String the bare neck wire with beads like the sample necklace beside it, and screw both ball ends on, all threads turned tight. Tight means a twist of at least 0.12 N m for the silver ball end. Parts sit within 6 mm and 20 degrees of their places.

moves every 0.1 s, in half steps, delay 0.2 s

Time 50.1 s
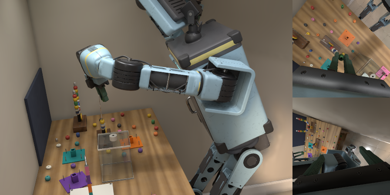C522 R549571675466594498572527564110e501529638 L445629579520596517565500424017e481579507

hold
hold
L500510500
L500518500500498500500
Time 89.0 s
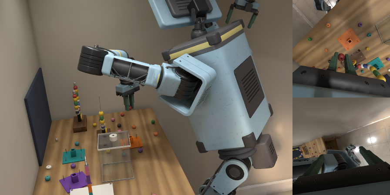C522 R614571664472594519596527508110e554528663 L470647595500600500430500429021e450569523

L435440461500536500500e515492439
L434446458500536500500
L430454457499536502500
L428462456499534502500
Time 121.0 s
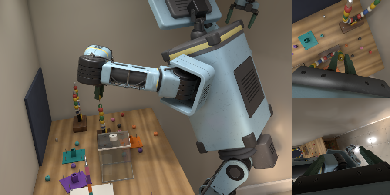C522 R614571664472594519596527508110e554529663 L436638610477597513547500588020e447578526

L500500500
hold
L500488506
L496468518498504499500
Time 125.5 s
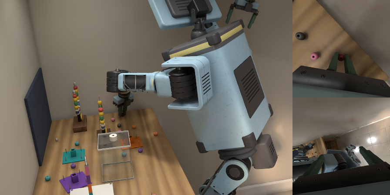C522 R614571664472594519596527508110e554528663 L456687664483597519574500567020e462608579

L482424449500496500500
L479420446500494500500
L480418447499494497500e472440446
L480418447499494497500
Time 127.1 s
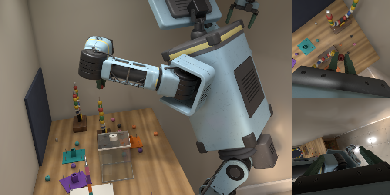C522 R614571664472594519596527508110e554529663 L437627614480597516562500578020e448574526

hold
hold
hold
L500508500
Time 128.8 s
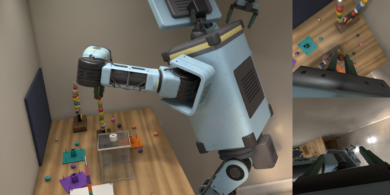C522 R614571664472594519596527508110e554529663 L436638610480597515561500579036e447579524

L498496499502500501500
L488476498
L472462496503498503500
L439480492504498508500
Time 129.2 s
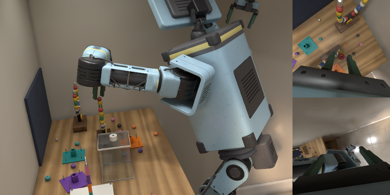C522 R614571664472594519596527508110e554529663 L434636610479597516561500579037e447578524

L410510486506498508500e499510485
L400536482506496508500
L402550483506496508500
L410560486506498508500
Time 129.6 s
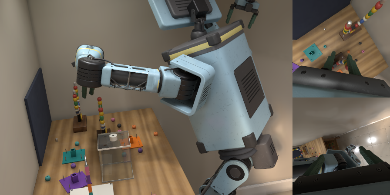C522 R614571664472594519596527508110e554529663 L417637608474595519559500580037e447580521

L414566485506498508500
L418570486506496508500
L420574487505496510500
L426578489505496510500
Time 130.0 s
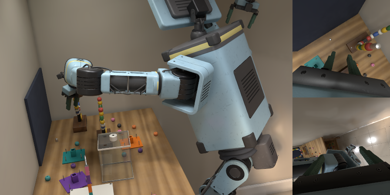C522 R614571664472594519596527508110e554529663 L398651605468592522558500582037e445589522

L432582489506498508500
L437588491507498509500
L446590492507496509500
L465574496504498508500e502538524
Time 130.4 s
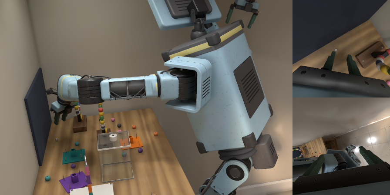C522 R614571664472594519596527508110e554529663 L382669602462589525556500583037e445600526

L484552499502498505500
L495526502
L500512500
hold
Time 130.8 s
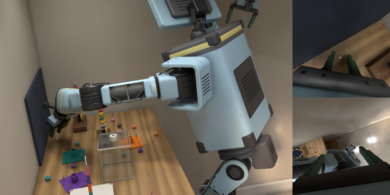C522 R614571664472594519596527508110e554529663 L377681601459587526554500584037e445607529

L502500501
L502502501
L499512502
L501524503
L501530503502500501500
L500526500
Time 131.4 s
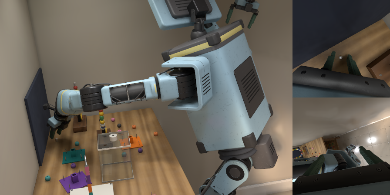C522 R614571664472594519596527508110e554529663 L377683602458587527554500584037e445608530

L500514500
hold
hold
hold
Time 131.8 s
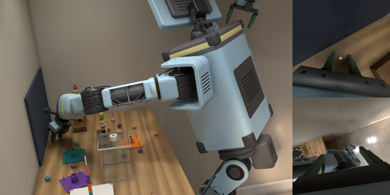C522 R614571664472594519596527508110e554529663 L378687602458587527554500584037e446610531

hold
L500500500500500500463
hold
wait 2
L500494500
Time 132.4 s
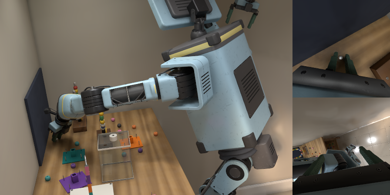C522 R614571664472594519596527508110e554529663 L378687602458587527554500584014e446610531

L504470499500492500500
L509440499500482500500
L520416503500476500500
L532404505500472500500
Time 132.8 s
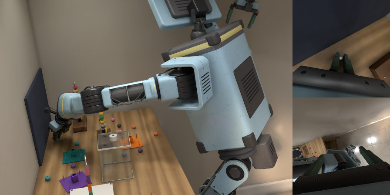C522 R614571664472594519596527508110e554529663 L378682602457587526551500586013e445606529

L539400505500468500500
L543400504498468499500
L549404506498470499500e503440503
L554406508501470498500
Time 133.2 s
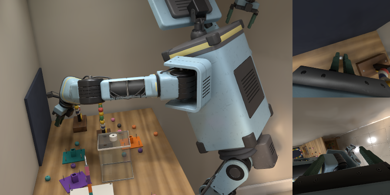C522 R614571664472594519596527508110e554529663 L385661603452586516531500595013e445594526

L561408508501468498500
L564414510498468499500
L570416512498470499500
L576422512501470498500
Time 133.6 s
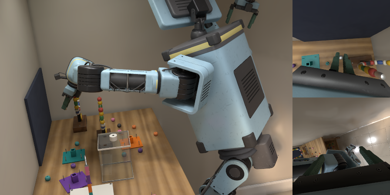C522 R614571664472594519596527508110e554529663 L397641604450586504507500600013e446582528

L582428514501468498500
L588436514498468499500
L596448516498470499500e515458543
Re500500500 L598462517499470497500e517460544
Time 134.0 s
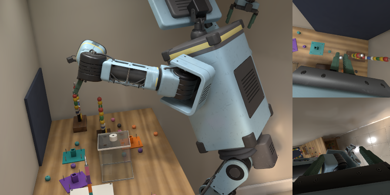C522 R614571664472594519596527508110e554528663 L414624606450586492484500599013e448573534

L582482514501476498500e517466538
L558502510501484498500e515472529
L528502505501492498500e511480517
L508504501
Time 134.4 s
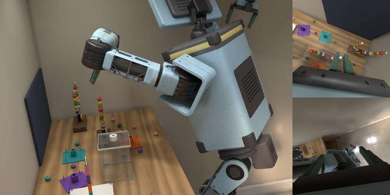C522 R614571664472594519596527508110e554528663 L433617609452586482465500594013e452565542

L500496500500500500500
L500500500
hold
hold
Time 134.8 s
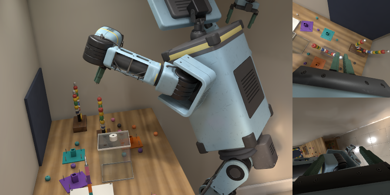C522 R614571664472594519596527508110e554529663 L435618609454586481462500593013e453564542

L499502502
L501502503
hold
hold
hold
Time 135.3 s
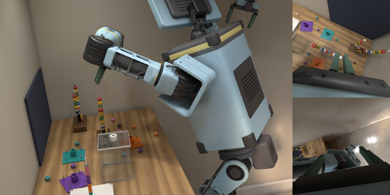C522 R614571664472594519596527508110e554529663 L435618609454586481463500593013e453564543

L498522499
L498544499
L498552499
L500548500
L500530500
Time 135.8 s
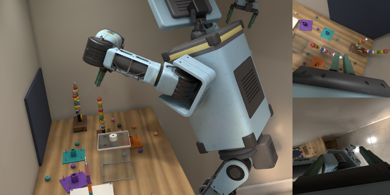C522 R614571664472594519596527508110e554529663 L435624609454587481463500593013e451568543

hold
hold
hold
hold
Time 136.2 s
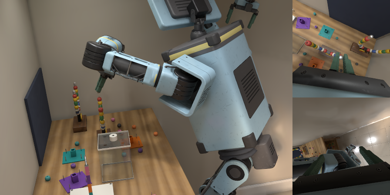C522 R614571664472594519596527508110e554529663 L435629609454587481463500593013e451570543

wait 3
L499502497
L499506497
L500510500
L500512500
L500510500
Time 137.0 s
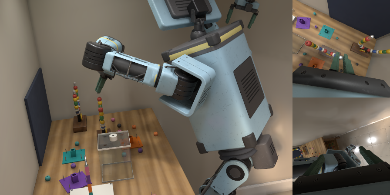C522 R614571664472594519596527508110e554529663 L435630609454587481463500593013e450570543

L500510500
L500510500
L500510500
L500508500
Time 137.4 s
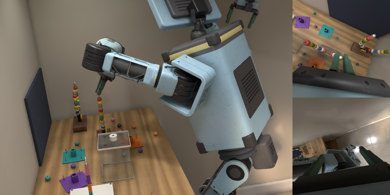C522 R614571664472594519596527508110e554529663 L435633609454587481463500593013e450571543

hold
L500500500
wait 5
L501498498
L501496498
L500500500
hold
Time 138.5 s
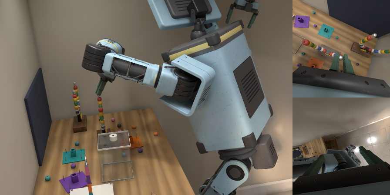C522 R614571664472594519596527508110e554529663 L435633609454587481463500593013e450572543

hold
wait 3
L500500500500514500500
L500502500500530500500
L500502500500536500500
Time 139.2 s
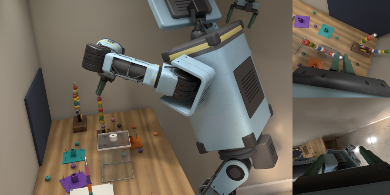C522 R614571664472594519596527508110e554529663 L435633609453587482464500593013e450572543

L500502500500536500500
L499502502500536500500
L499502502500536500500
L500502500500536500500
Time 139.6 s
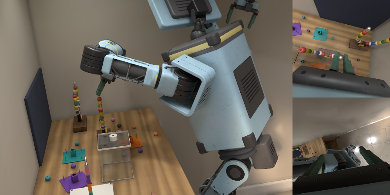C522 R614571664472594519596527508110e554529663 L435633609450586495490500600013e449572536

L500502500500534500500
L500502500500520500500
hold
hold
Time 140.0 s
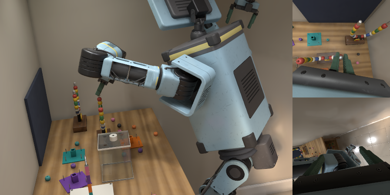C522 R614571664472594519596527508110e554529663 L435633610450586508516500599013e448573530

L500502500498500499510
L500502500500500500509
hold
hold
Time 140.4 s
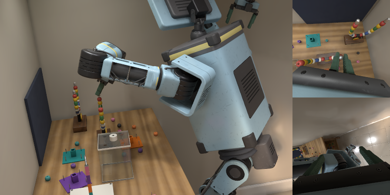C522 R614571664472594519596527508110e554529663 L435634610450586508517500599023e448573530

L500500500499500496500
L501502498497500484500
L503504499495500473500
L504506499495500466500
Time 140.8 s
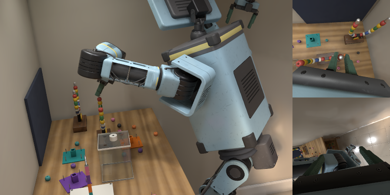C522 R614571664472594519596527508110e554529663 L435634610453588508517500599022e448574529

L504506499495500466500
L504506499495500466500
L504504499495500466500e497510508
L504504499495500466500
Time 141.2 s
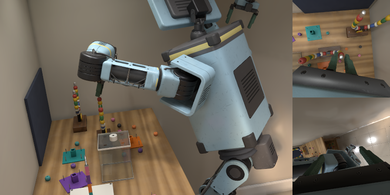C522 R614571664472594519596527508110e554529663 L436635609475597504517500599022e447577530

L504502499496500469500
L500502500496500480500
hold
hold
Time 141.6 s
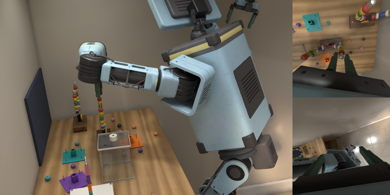C522 R614571664472594519596527508110e554529663 L437635609499600501517500599022e447579532

L498500499
hold
hold
hold
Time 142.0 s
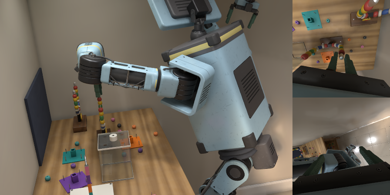C522 R614571664472594519596527508110e554529663 L436635609500600500517500599022e447579532

L500500500500494500500
L500500500500458500500
L500500500500418500500e503488497
L502500501500400500500
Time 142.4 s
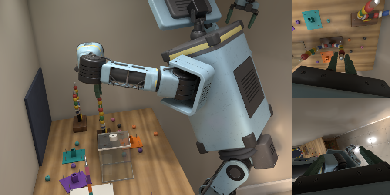C522 R614571664472594519596527508110e554529663 L436636609500600500503500600022e447579532

L502500501500398500500
L500500500500398500500e503486503
L500498500500398500500
L500500500500398500500
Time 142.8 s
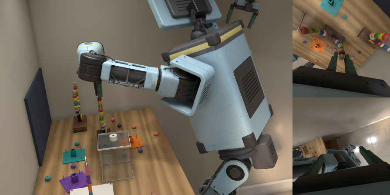C522 R614571664472594519596527508110e554529663 L436636609500600500433500574022e447576533

L500500500500398500500
L500500500500398500500e504484499
L500500500500396500500
L499500502500396500500
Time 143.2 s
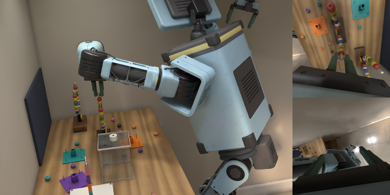C522 R614571664472594519596527508110e554529663 L436636609500600500400500506022e448574533

L500502500500398500500e505486504
L500500500500398500500
L500498500500398500500
L500500500500398500500e507482505
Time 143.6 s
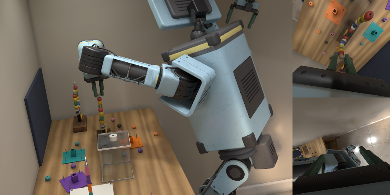C522 R614571664472594519596527508110e554529663 L436636609500600500425500434022e449570533

L499500502500398500500
L500498500500398500500
L500500500501398498500
L500500500501398498500e509480505
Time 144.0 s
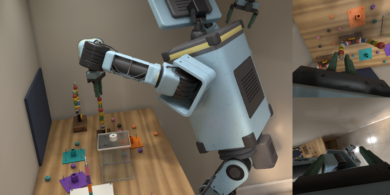C522 R614571664472594519596527508110e554529663 L436636609500600500493500400022e451567534

L502500501500398500500
L502500501500398500500
L500500500500398500500
L500500500498398499500e513476511
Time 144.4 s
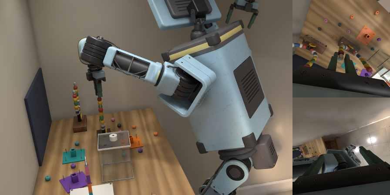C522 R614571664472594519596527508110e554529663 L437636609500600500565500424022e452563535

L499498502500404500500
L499498502500440500500
L500500500501480498500
hold
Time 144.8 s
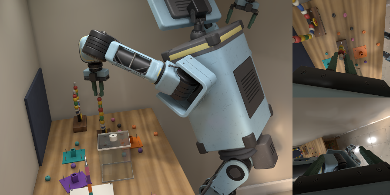C522 R614571664472594519596527508110e554529663 L436635610500600500598500479022e455559537

L500500500500500500500
hold
hold
L501500498500502500478
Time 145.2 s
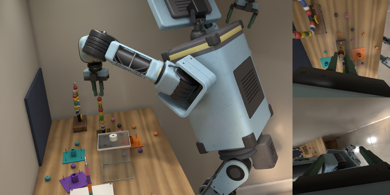C522 R614571664472594519596527508110e554529663 L436636610500600500598500480022e455559537

hold
L500500500500500500500
hold
L501500498500506500500
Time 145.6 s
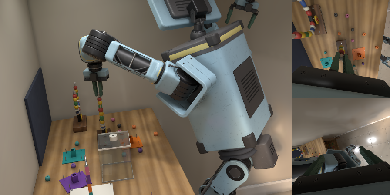C522 R614571664472594519596527508110e554529663 L436636610500600500598500480013e455559537

L501500498500544500500
L501500498500586500500
L501500498500604500500
L501500498500606500500
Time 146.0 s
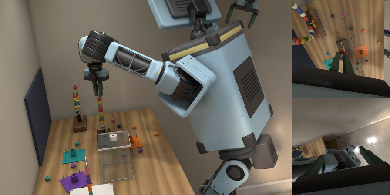C522 R614571664472594519596527508110e554529663 L436636610500600500586500449013e453561536

L500500500499606502500e492516497
L500500500499606502500
L500500500500606500500
L500500500500606500500
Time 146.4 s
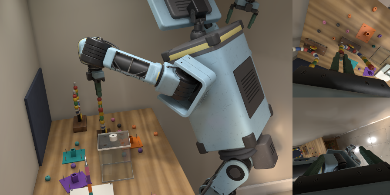C522 R614571664472594519596527508110e554529663 L436636609500600500522500402013e451565535

L500500500500606500500e494516494
L500500500500606500500
L500500500500606500500
L500500500500608500500e495514496
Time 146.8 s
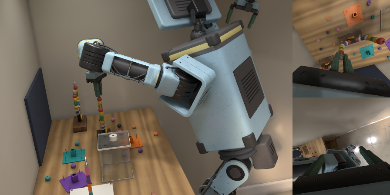C522 R614571664472594519596527508110e554529663 L436636609500600500445500417013e450570534

L500500500500606500500
L500500500500606500500
L500500500500606500500e497510497
L500500500500606500500
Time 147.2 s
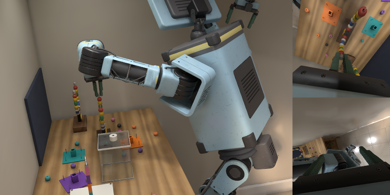C522 R614571664472594519596527508110e554529663 L436636609500600500402500483013e448573533

L500500500500608500500
L502500501500608500500
L502500501500606500500e498510495
L502500501500606500500
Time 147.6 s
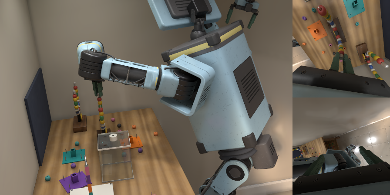C522 R614571664472594519596527508110e554529663 L436636609500600500420500560013e447576533

L502500501500606500500
L503500499501608498500e499506497
L503500499501608498500
L503500499500606500500
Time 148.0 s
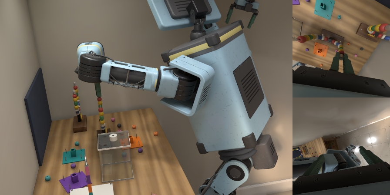C522 R614571664472594519596527508110e554529663 L436636610500600500488500599013e447578533

L503500499500606500500
L503500499500606500500
L503500497500606500500e499504497
L501500496500600500500
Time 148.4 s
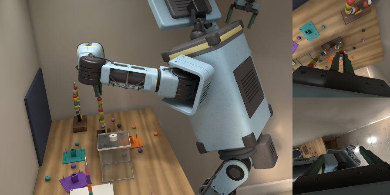C522 R614571664472594519596527508110e554529663 L436636610500600500563500577013e446581532

L501500496498562499500
L501500496498522499500
hold
hold
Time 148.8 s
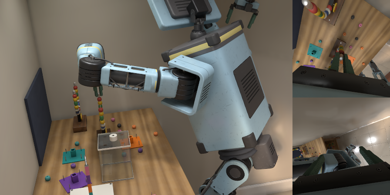C522 R614571664472594519596527508110e554529663 L436636610500600500592500539013e446582532

L500500500500500500500
hold
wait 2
L501500498500500500510
L501500498500500500509
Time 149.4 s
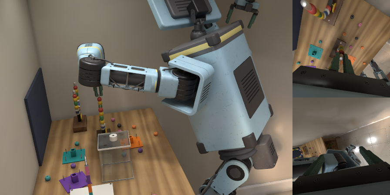C522 R614571664472594519596527508110e554529663 L436636610499600500592500538013e446582533

hold
hold
L500500500500496500500
L500500500501462498500
